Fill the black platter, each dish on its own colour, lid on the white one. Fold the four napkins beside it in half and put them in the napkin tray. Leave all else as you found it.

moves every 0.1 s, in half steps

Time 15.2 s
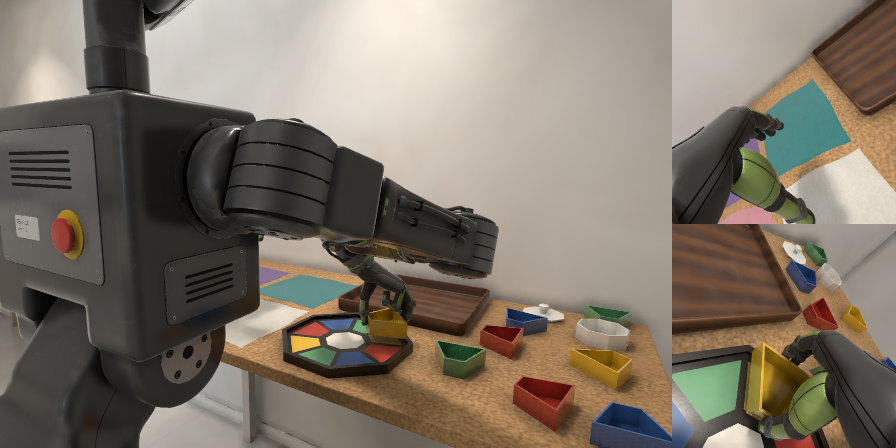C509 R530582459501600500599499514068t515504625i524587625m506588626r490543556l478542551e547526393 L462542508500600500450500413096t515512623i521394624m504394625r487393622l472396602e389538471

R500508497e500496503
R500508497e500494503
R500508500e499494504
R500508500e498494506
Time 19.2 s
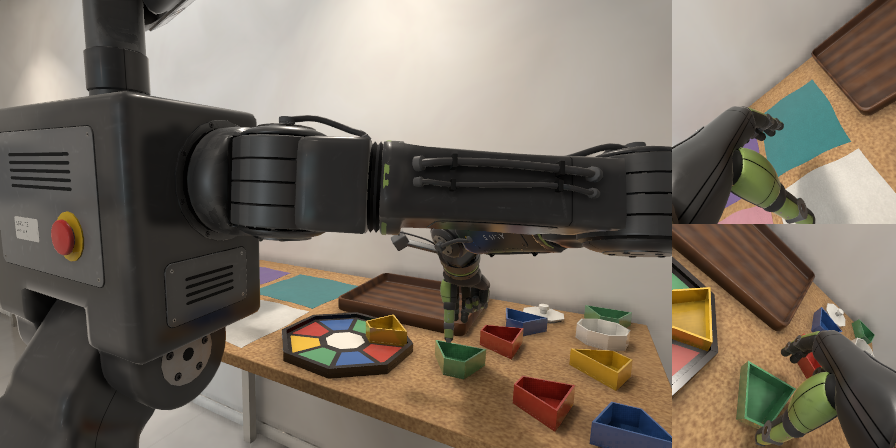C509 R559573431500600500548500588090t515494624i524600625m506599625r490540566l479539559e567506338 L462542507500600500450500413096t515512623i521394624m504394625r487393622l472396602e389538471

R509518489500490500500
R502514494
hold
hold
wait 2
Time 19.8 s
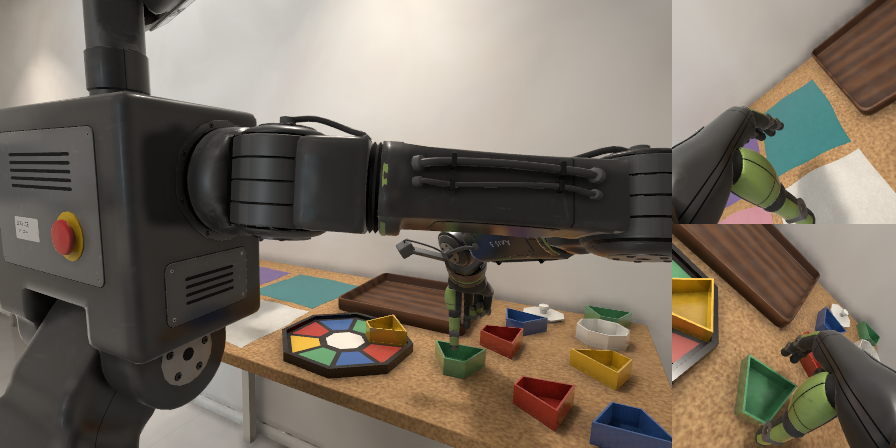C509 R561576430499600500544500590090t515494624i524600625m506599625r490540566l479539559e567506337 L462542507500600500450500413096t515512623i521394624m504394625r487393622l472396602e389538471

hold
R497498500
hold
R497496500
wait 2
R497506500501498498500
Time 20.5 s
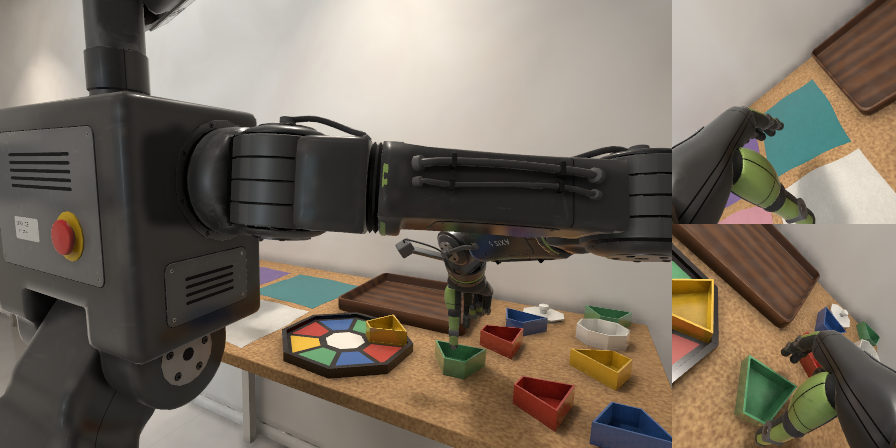C509 R561576430499600500544500590090t515494624i524600625m506599625r490540566l479539559e567506337 L462542508500600500450500413096t515512623i521394624m504394625r487393622l472396602e389538471

R497516500
R498526499
R498530499
R498534499
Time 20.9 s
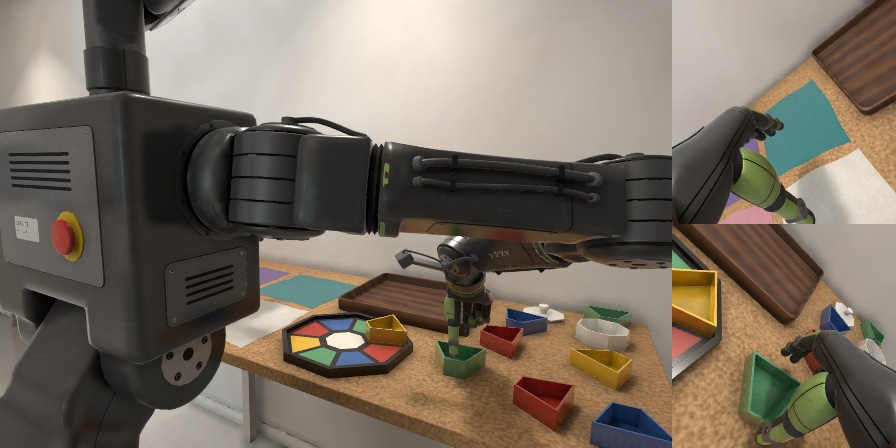C509 R561581430500600500543500590090t515494624i524600625m506599625r490540566l479539559e567508338 L462542508500600500450500413096t515512623i521394624m504394625r487393622l472396602e389538471

R497532500
R497526500
R498516499
R498506499
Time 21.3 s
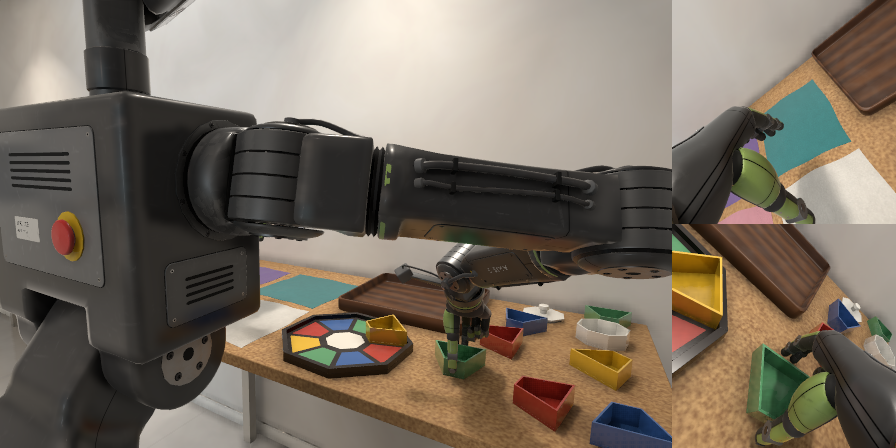C509 R561587430500600500543500590090t515494624i524600625m506599625r490540566l479539559e567511339 L462542508500600500450500413096t515512623i521394624m504394625r487393622l472396602e389538471

hold
hold
hold
Rt500512500i500488500m500488500
hold
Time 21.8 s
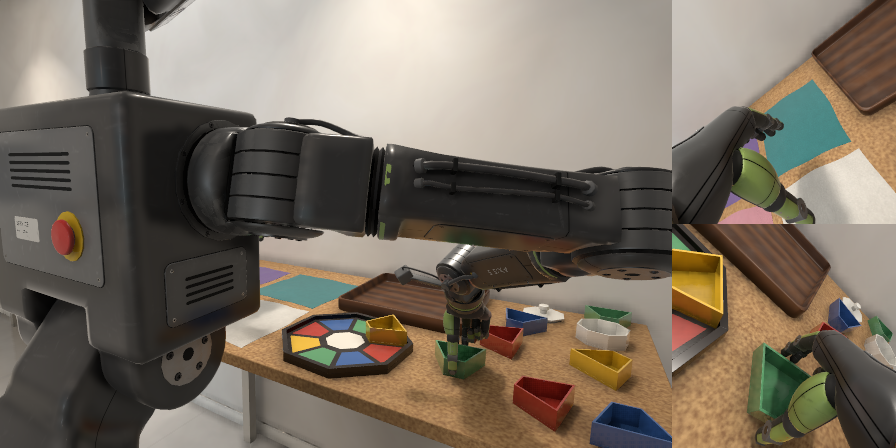C509 R561588430500600500543500590084t515497625i524596626m506596626r490540566l479539559e567511339 L462542508500600500450500413096t515512623i521394624m504394625r487393622l472396602e389538471

Rt500510500i500489500m500489500
Rt500501500
Rt500504500i499499500m500498499
Rt501511500i499498500m500497499r500500498l500500498
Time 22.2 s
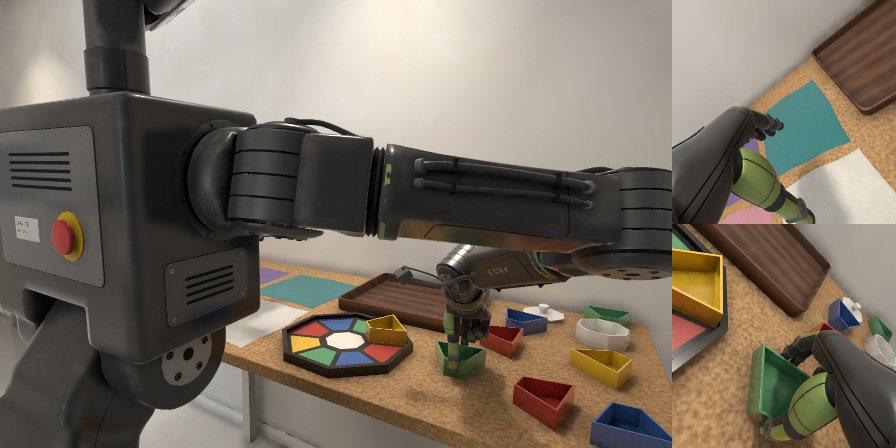C509 R561588430500600500543500590070t515502625i524588626m506588625r490540566l479539559e567511339 L462542508500600500450500413096t515512623i521394624m504394625r487393622l472396602e389538471

Rt501517500i499495500m500495499r500500497
Rt500515500r500500497l500500497
Rt500515500i500492500m500491499r500500497
Rr500500497l501501498
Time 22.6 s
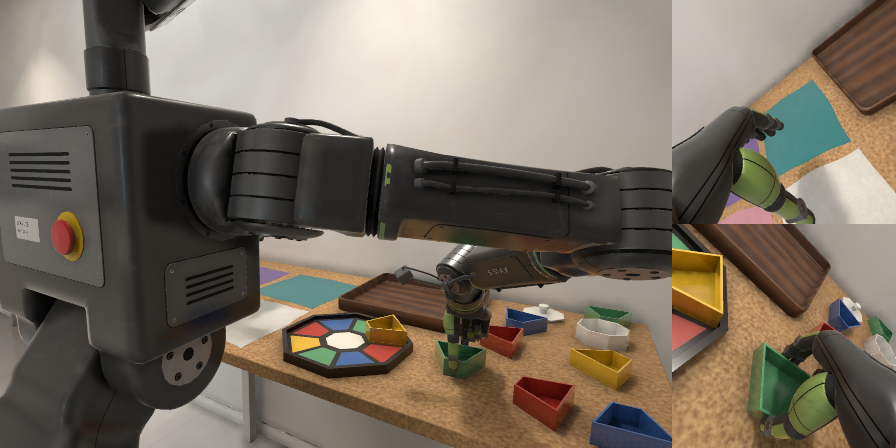C509 R561588430500600500543500590068t515505625i524588625m506588625r490540562l479540556e567511339 L462542508500600500450500413096t515512623i521394624m504394625r487393622l472396602e389538471

Rr500500497l501501498
Rr500500497l500501498
hold
R498486499r500501497l500500498
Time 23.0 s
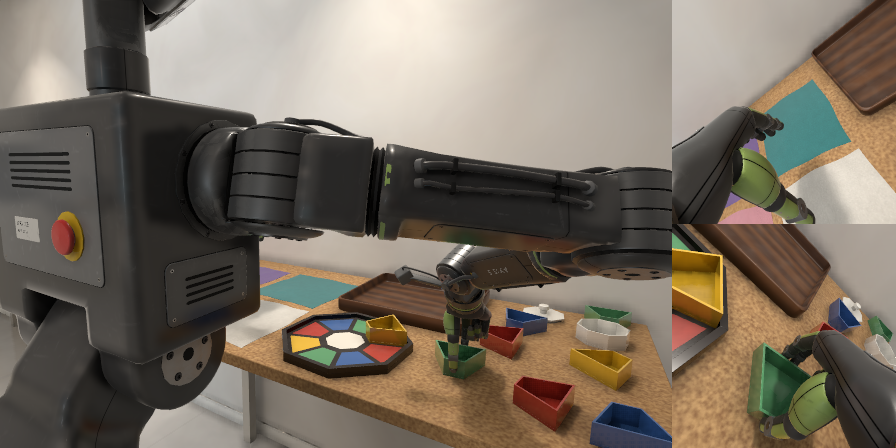C509 R561588430500600500543500590068t515505625i524588625m506588625r490540559l479541554e567511339 L462542508500600500450500413096t515512623i521394624m504394625r487393622l472396602e389538471

R498468499
R497446500l500501498
R497430500
R490436499500510500500r499501499l500501499
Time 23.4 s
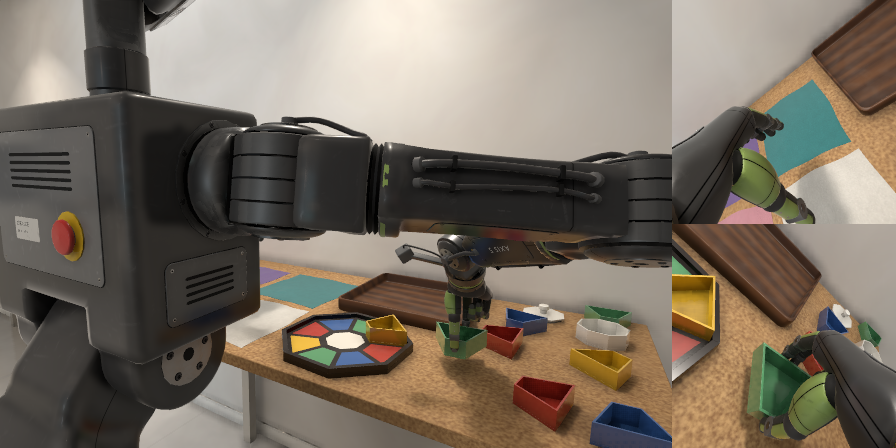C509 R561576431500600500544500590068t515505625i524588625m506588625r490541557l478542552e567508337 L462542507500600500450500413096t515512623i521394624m504394625r487393622l472396602e389538471

R482456500500524500500
R476478501498532499500
R473490504500534500500r500502499
R473496504500536500500
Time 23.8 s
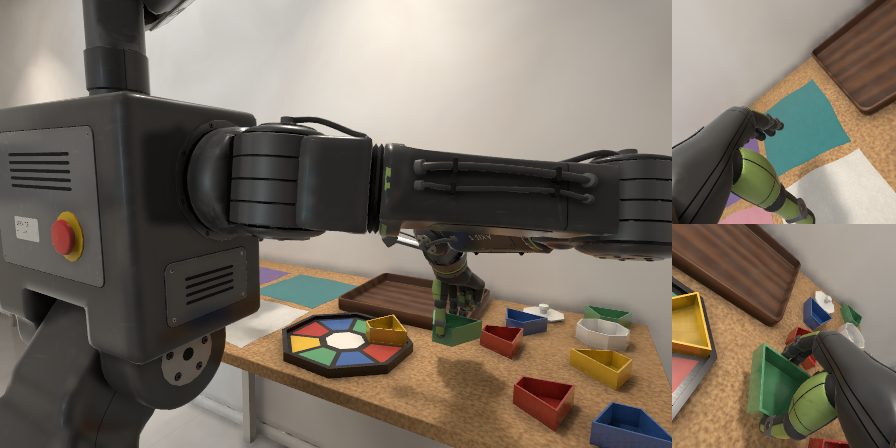C509 R556572431500600500563500577068t515505625i524588625m506588625r490542556l478542551e568507341 L462542508500600500450500413096t515512623i521394624m504394625r487393622l472396602e389538471

R473496501500536500500
R473496501500536500500
R473498501500536500500
R475498502498536499500
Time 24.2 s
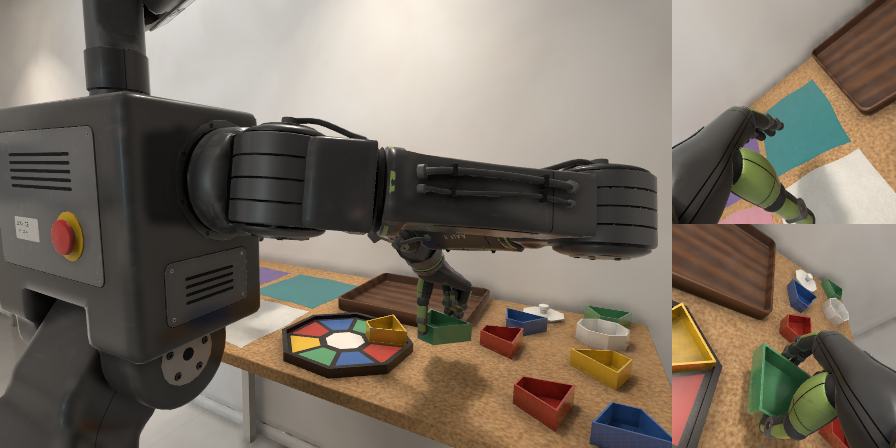C509 R551572432500600500582500557068t515505625i524588625m506588625r490543556l478542551e567509350 L462542508500600500450500413096t515512623i521394624m504394625r487393622l472396602e389538471

R475498502498534499500e495502553
R473496504500534500500
R473496501500536500500
R473498501500536500500
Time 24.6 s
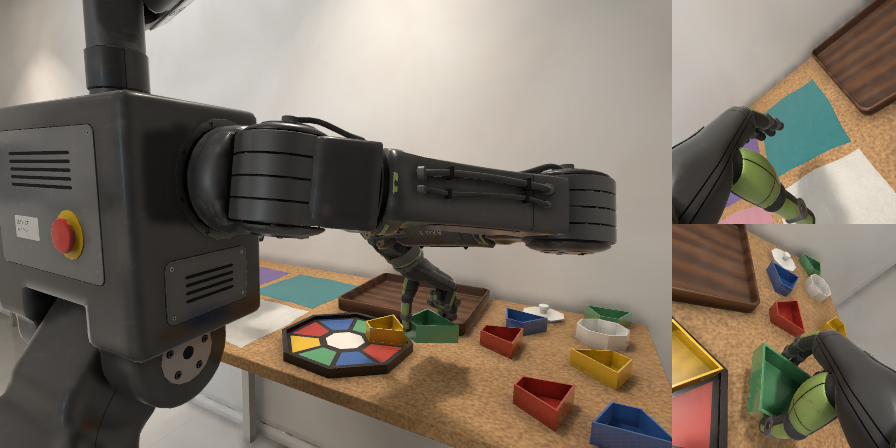C509 R545572432500600500594500534068t515505625i524588625m506588625r490543556l478542551e566511362 L462542508500600500450500413096t515512623i521394624m504394625r487393622l472396602e389538471

R475498502500536500500
R473496501500536500500
R473496501500534500500e483496551
R475496502500534500500e482484553
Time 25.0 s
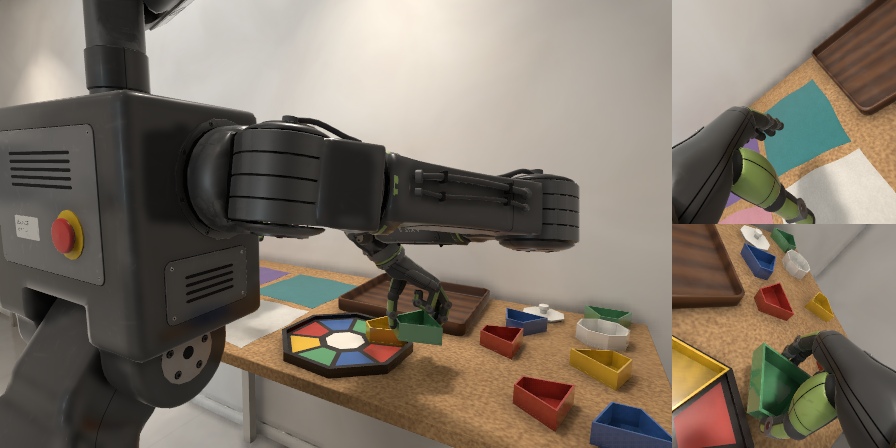C509 R540572433500600500600500508068t515505625i524588625m507588625r490543556l478542551e562512372 L462542508500600500450500413096t515512623i521394624m504394625r487393622l472396602e389538471

R475496502498536499500e482480553
R473498501500536500500e479484550
R475498502500536500500e479488545
R476496501500536500500e477486543
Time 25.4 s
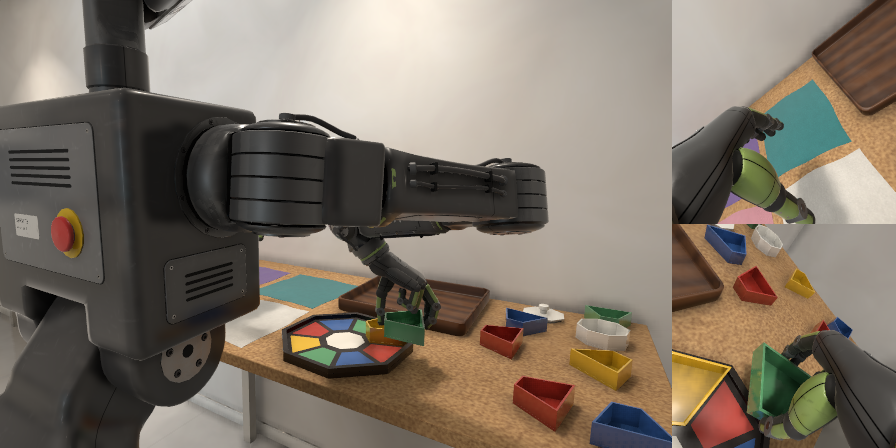C509 R535572434500600500598500481068t515505625i524588625m506588625r490543556l478542551e558509383 L462541508500600500450500413096t515512623i521394624m504394625r487393622l472396602e389538471

R474498500499534502500e477486540
R476496501500534500500e478484539
R475496502500536500500e475484539
R479498501500528500500e484486526
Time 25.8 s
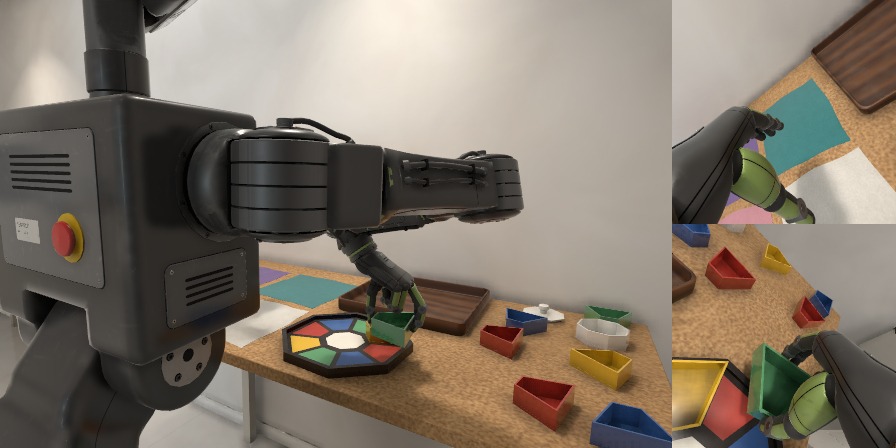C509 R530572434500600499591499459068t515505625i524588625m507588625r490543556l478542551e553506391 L461542507500600500450500413096t515512623i521394624m504394625r487393622l472396602e389538471

hold
hold
hold
hold
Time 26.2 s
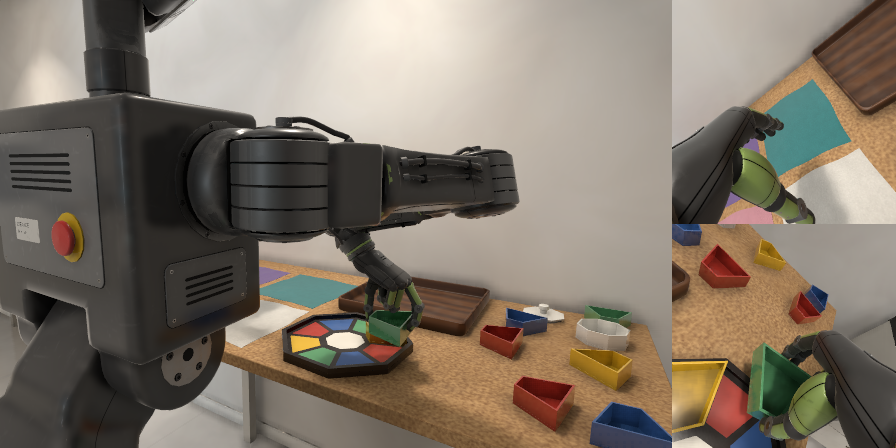C509 R529572435500600500589500454068t515505625i524588625m507588625r490543556l478542551e552504392 L462542508500600500450500413096t515512623i521394624m504394625r487393622l472396602e389538471

hold
hold
R500498497
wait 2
R490498499500516500500e491492514
R479498501500530500500e481486526
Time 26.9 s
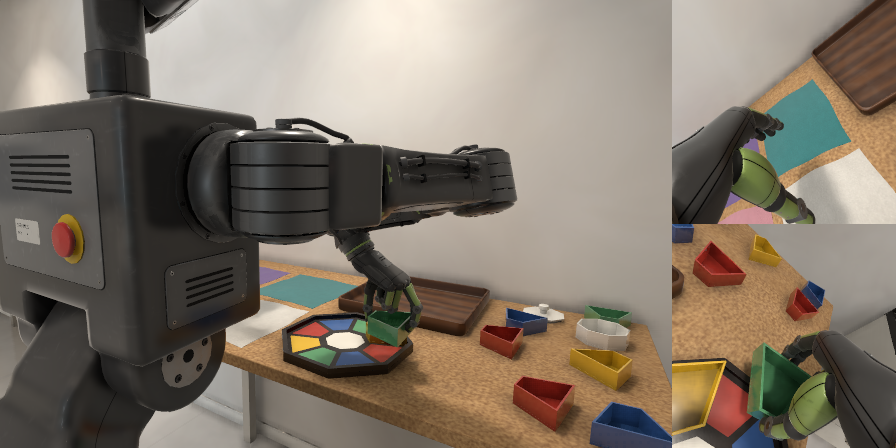C509 R528572435500600500585500447068t515505625i524588625m507588625r490543556l478542551e552504393 L462542508500600500450500413096t515512623i521394624m504394625r487393622l472396602e390538471

R473496501500536500500e479486529
R475496502500536500500e478482526 Le498494499
R476498501500536500500e477482525 Le500498500
R476498501500534500500e478484523
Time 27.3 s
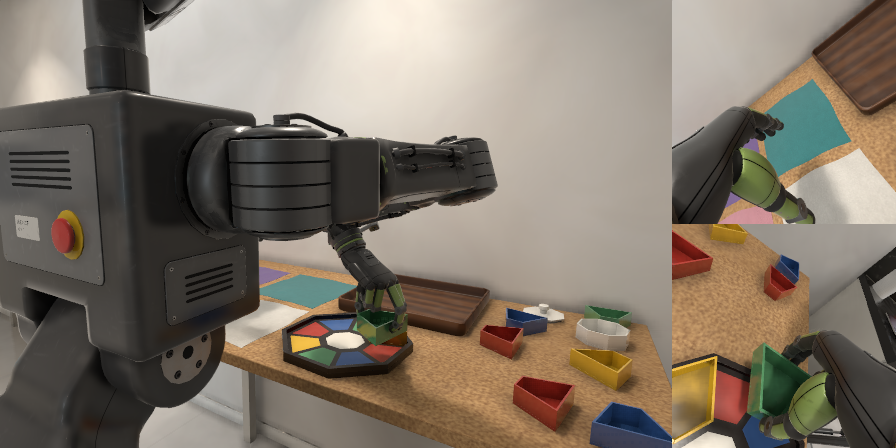C509 R522572436500600500568499427068t515505625i524588625m507588625r490543556l478542551e547500399 L461542508500600500450500413096t515512623i521394624m504394625r487393622l472396602e389538471

R476496501500534500500e481484520
R476496501500536500500e479480519 Le503500500
R476498501499536502500e482482516
R474500500499536502500e484488513
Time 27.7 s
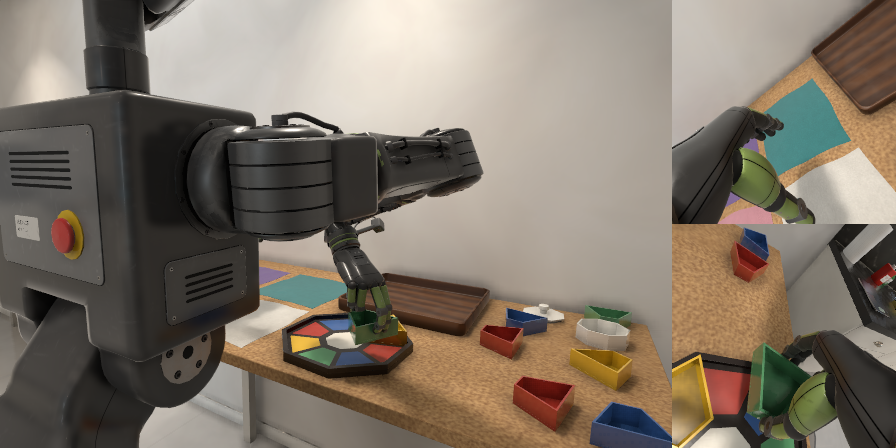C509 R517572436500600499546499411068t515505625i524588625m507588625r490543556l478542551e543497403 L461542508500600500450500413096t515512623i521394624m504394625r487393622l472396602e389538471

R476492501502536501500e484488513
R476498501500534500500e491504508
R476498501500534500500e495514506
R476496501502534501500e496506505
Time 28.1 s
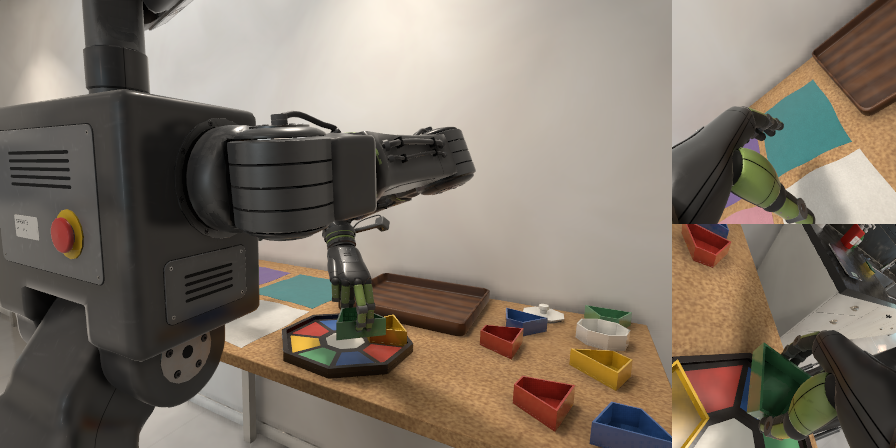C509 R512572437500600499521499402068t515505625i524588625m507588625r490543556l478542551e540496405 L461541508500600500450500413096t515512623i521394624m504394625r487393622l472396602e389538471

R476500498502536501500e497506503
R476496501500536500500e499510502
R476496501500536500500
R476498501500534500500
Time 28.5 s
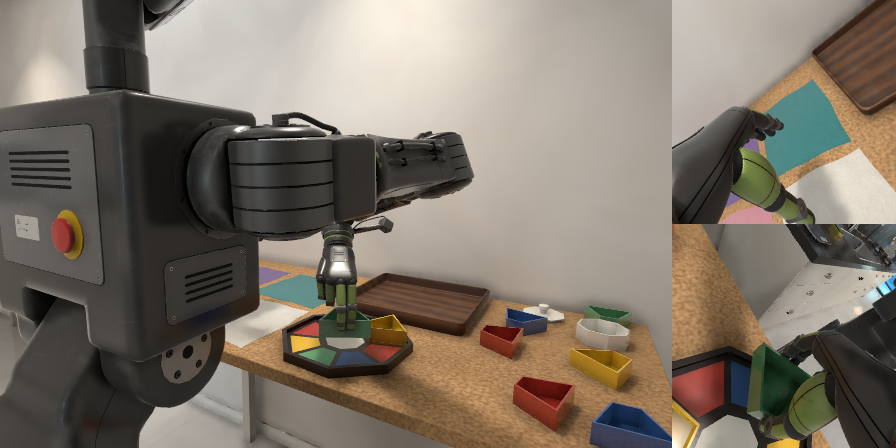C509 R507572438500600499495499400068t515505625i524588625m507588625r490543556l478542551e540498405 L461542508500600500450500413096t515512623i521394624m504394625r487393622l472396602e389538471

R477498499500534500500
R476496501502536501500
R476496501502536501500
R476498501500536500500
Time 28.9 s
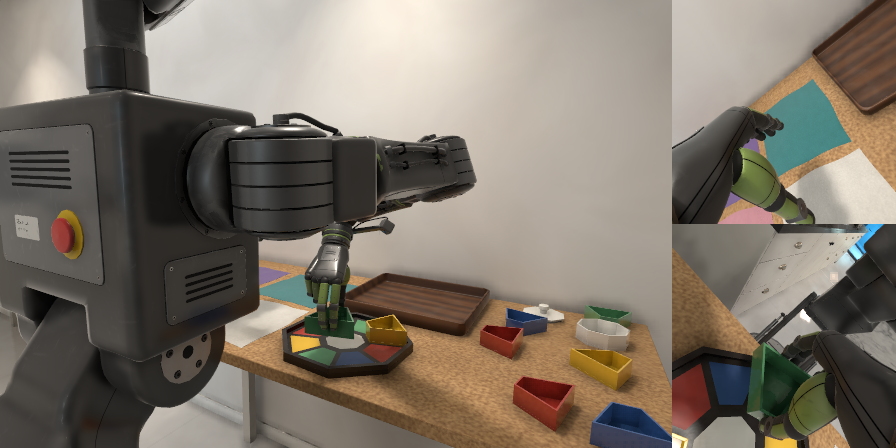C509 R501572438500600500469500405068t515505625i524588625m507588625r490543556l478542551e541499405 L461542508500600500450500413096t515512623i521394624m504394625r487393622l472396602e389538471

R477498499500536500500
R477498499502534501500
R477498499502532501500
R482504500500526500500
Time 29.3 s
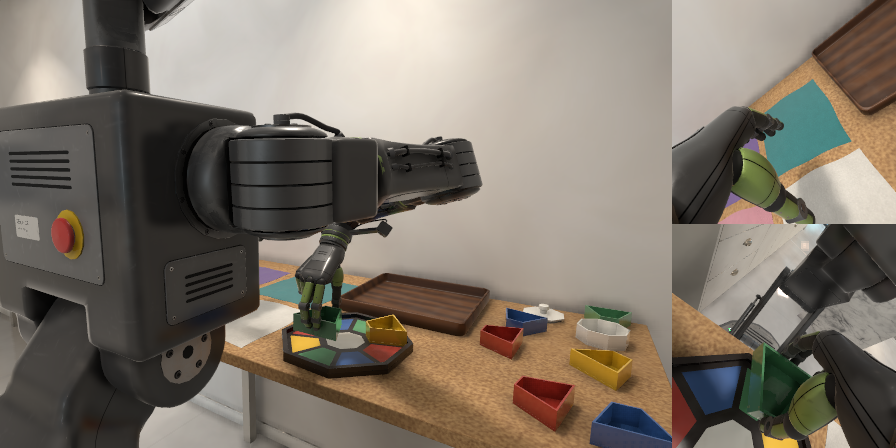C509 R496572439500600500446500416068t515505625i524588625m507588625r490543556l478542551e543500403 L461542508500600500450500413096t515512623i521394624m504394625r487393622l472396602e389538471

R488516498500516500500
R494526498500508500500
R498518499
hold
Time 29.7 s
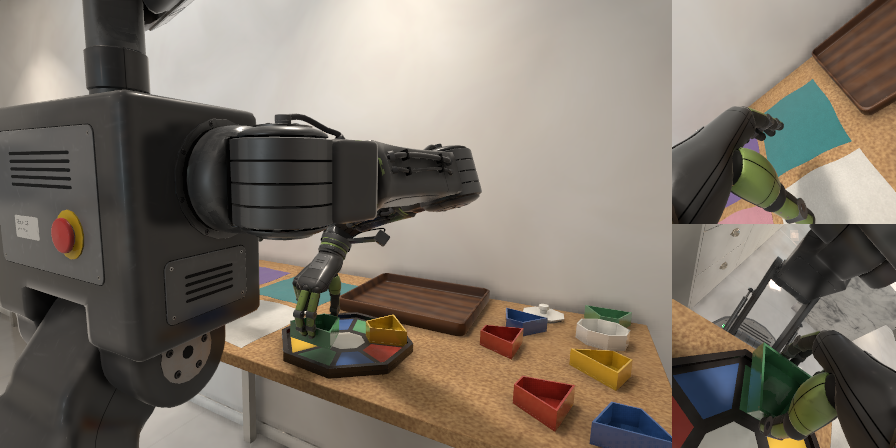C509 R495576439500600500441500419068t515505625i524588625m507588625r490543556l478542551e543503403 L461542508500600500450500413096t515512623i521394624m504394625r487393622l472396602e389538471

hold
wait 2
R500498497
R500502497
R500504497
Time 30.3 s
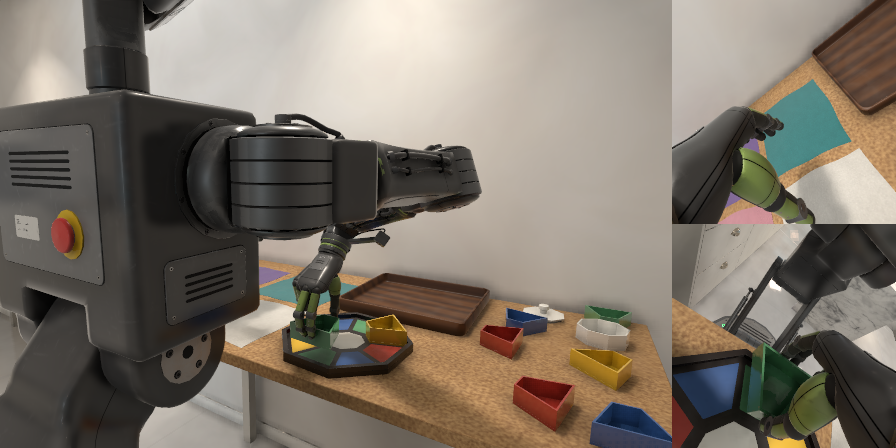C509 R495577439500600500442500419068t515505625i524588625m507588625r490543556l478542551e543503403 L461542508500600500450500413096t515512623i521394624m504394625r487393622l472396602e389538471

R498506496
R499508494502502501500
R499510494
R500510497
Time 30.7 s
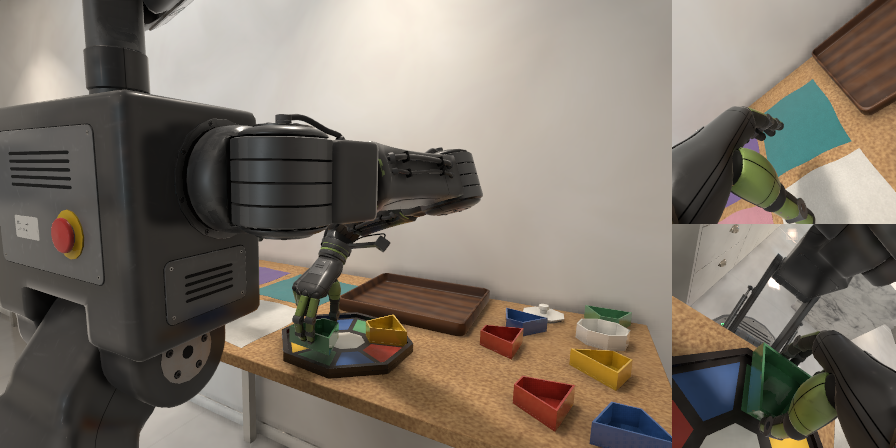C509 R495579439499600500441500419068t515505625i524588625m507588625r490543556l478542551e543504403 L461542508500600500450500413096t515512623i521394624m504394625r487393622l472396602e389538471

R500510497
R500508497
R500508497
R500510497
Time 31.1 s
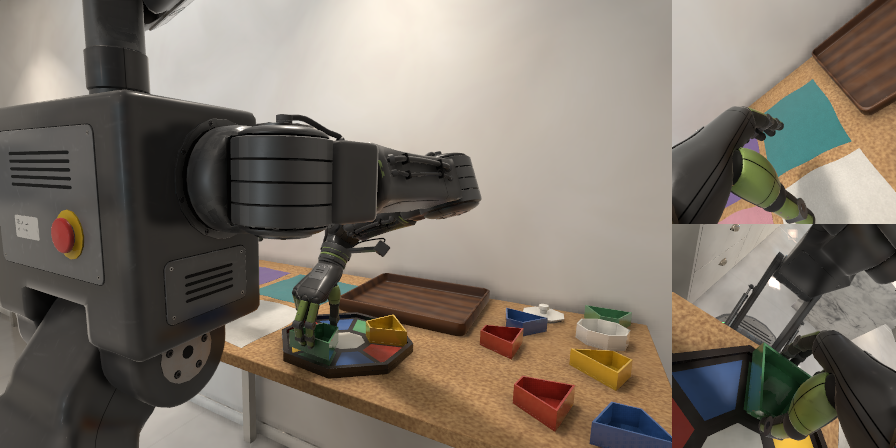C509 R495581439499600500441500419068t515505625i524588625m507588625r490543556l478542551e543506403 L461542508500600500450500413096t515512623i521394624m504394625r487393622l472396602e389538471

R498510496i500493500m499492500
R500508497
R500508497
R500508497
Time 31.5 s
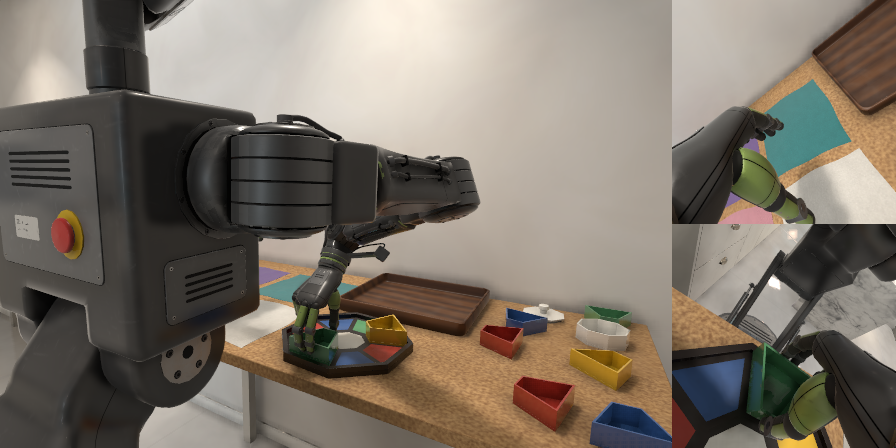C509 R495584438499600500441500419068t515505625i524588625m506588626r490543556l478542551e543507403 L461542508500600500450500413096t515512623i521394624m504394625r487393622l472396602e389538471

R500510497
R501508498
R501506498
R500504497
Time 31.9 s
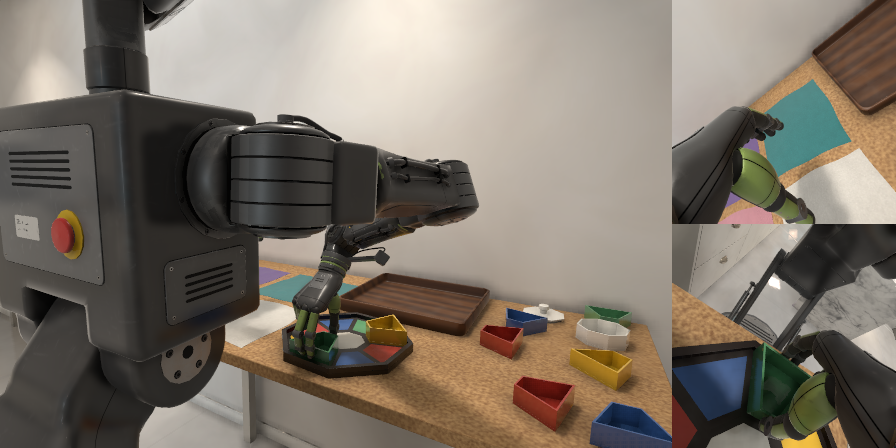C509 R495586438499600500441500419068t515505625i524588625m506588626r490543556l478542551e542508403 L461542508500600500450500413096t515512623i521394624m504394625r487393622l472396602e389538471

hold
R500498497
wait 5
Rt500513500i500494500m500494499
Rt500505500i500498500m500497500
Rt500499500i500501500m500501500
Rt500497500i500503500m500503500
Rt500496500i500505500m500505500
Rt500491500i500509500m500510500r500498504l500498502
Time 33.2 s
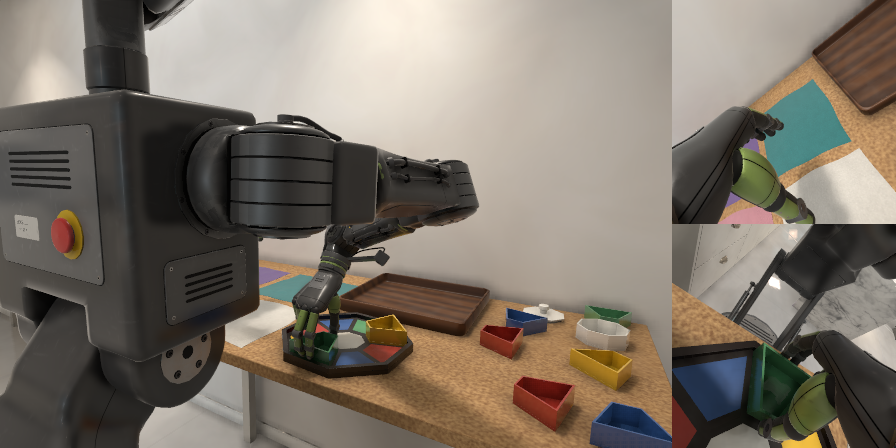C509 R495586438499600500441500419075t515501624i524591625m506591626r490543556l478542551e542508403 L461542508500600500450500413096t515512623i521394624m504394625r487393622l472396602e389538471

Rt500494500m500508500l500499502
Rr500498507l501498505
Rl500500504
Rr500500504l500499502
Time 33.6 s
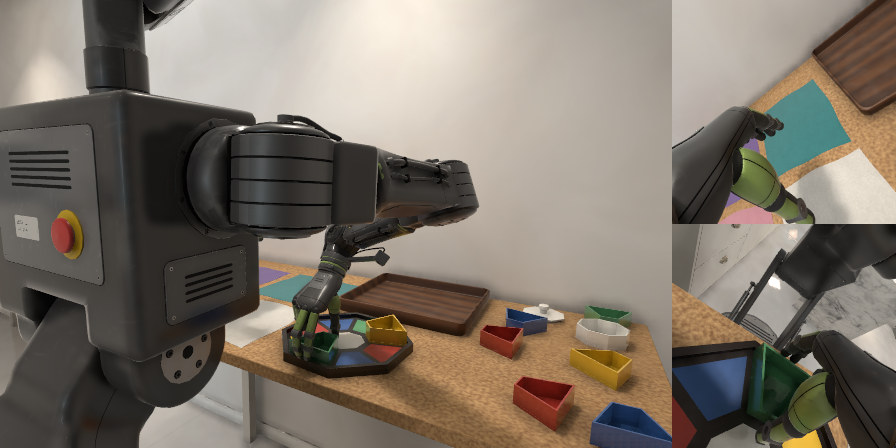C509 R495586438499600500441500419088t515495625i524598625m506599626r490540562l478540556e542508403 L461542508500600500450500413096t515512623i521394624m504394625r487393622l472396602e389538471

Rr500500502l500500502
Rr500500502
Rr500500502
Rt500499500i499501500m500501500l500500502
R500484497
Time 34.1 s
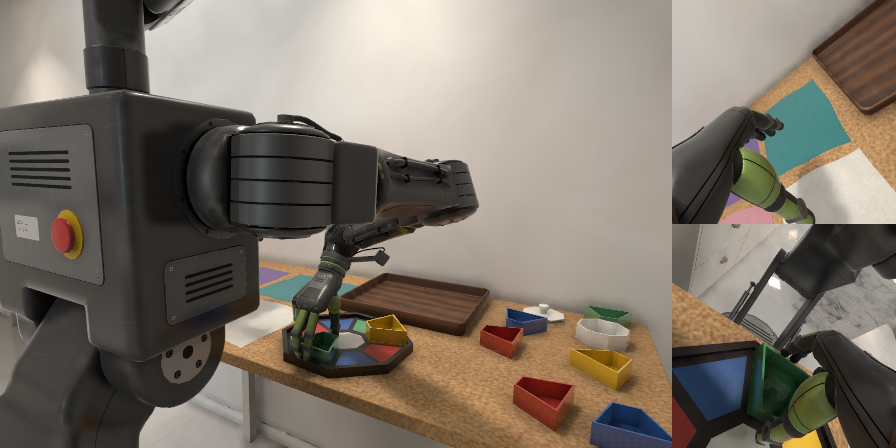C509 R495585438499600500441500419090t515494624i524599625m506599626r490540566l478540559e542508403 L461542508500600500450500413096t515512623i521394624m504394625r487393622l472396602e389538471

R500466497501502498500l501500501
R512452492l501499501
R528448485498498499500
R549462473
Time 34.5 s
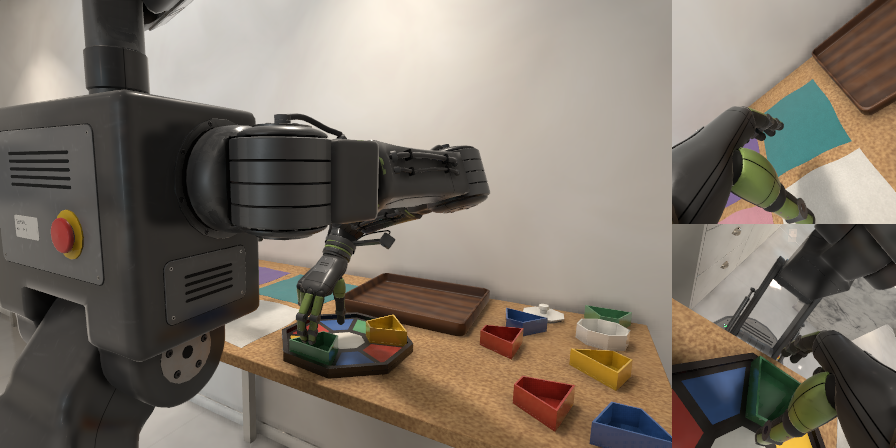C509 R499576436500600500441500419090t515494624i523599625m506599626r490540566l479539560e545503401 L461542508500600500450500413096t515512623i521394624m504394625r487393622l472396602e389538471

R568482463500498500500
R579496459
R580498457500498500500
R577498457500496500500
